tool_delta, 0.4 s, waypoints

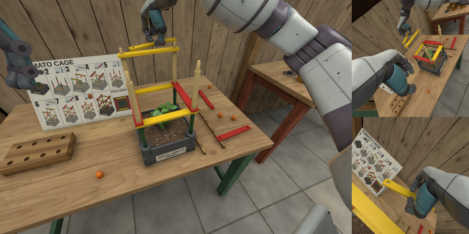R -81 158 574, -3 100 3, -59 -4 81, 9, tips 24 37 133, 27 76 135, 9 56 79. L -247 99 165, 0 100 0, -21 0 -98, 36, tips 21 -30 153, 34 -86 154, 9 -86 155. Base. Head -32 43. Camera 494, 0 68 73, 100 0 0

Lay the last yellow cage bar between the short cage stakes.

R554379436501501516491t501510496i502490495m500500500 L500500500500500500501t500500500 B500500500 E501500
